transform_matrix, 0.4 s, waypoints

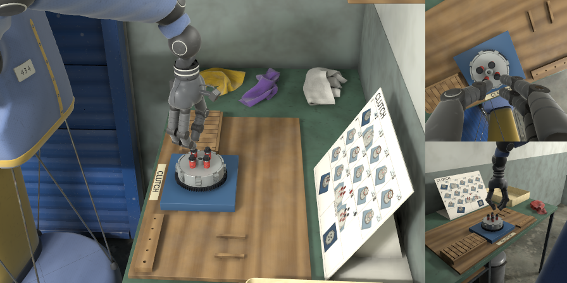R 640 -118 974, 0 0 -100, -30 -96 -1, 12, tips 0 -18 176, 15 17 178, -15 17 178. Base. Camera 1049 -1318 1805, -23 80 -56, 96 26 -3
matrix: 0.955 -0.295 0.005 0.640 -0.295 -0.955 0.004 -0.118 0.003 -0.005 -1.000 0.974; gripper: 0.012; thumb: 0.000 -0.018 0.176; index: 0.015 0.017 0.178; middle: -0.015 0.017 0.178
base: 0.000 0.000 0.000

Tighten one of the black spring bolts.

matrix: 0.985 0.172 0.005 0.637 0.172 -0.985 0.006 -0.118 0.006 -0.005 -1.000 0.966; gripper: 0.013
